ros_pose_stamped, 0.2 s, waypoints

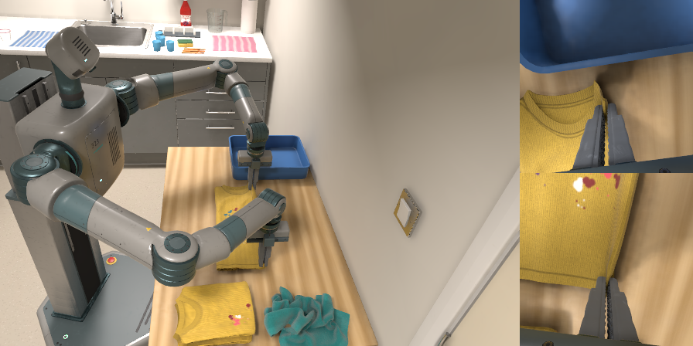R 669 -92 809, 0 0 -100, 96 28 0, 4. L 566 283 809, -1 0 -100, 96 28 0, 6. Base. Camera 704 -914 1798, -7 79 -61, 98 16 8
right_pose: {position: {x: 0.6689, y: -0.0917, z: 0.8089}, orientation: {x: 0.600, y: 0.800, z: -0.001, w: 0.001}}
right_gripper: {position: 0.0042}
left_pose: {position: {x: 0.5664, y: 0.2831, z: 0.8087}, orientation: {x: -0.599, y: -0.801, z: 0.000, w: 0.003}}
left_gripper: {position: 0.0056}
base: {forward: 0.0000, left: 0.0000, turn_left: 0.000}

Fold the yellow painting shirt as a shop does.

right_pose: {position: {x: 0.6689, y: -0.0922, z: 0.8090}, orientation: {x: 0.600, y: 0.800, z: 0.000, w: 0.001}}
right_gripper: {position: 0.0037}
left_pose: {position: {x: 0.5667, y: 0.2829, z: 0.8088}, orientation: {x: -0.599, y: -0.801, z: -0.001, w: 0.003}}
left_gripper: {position: 0.0044}
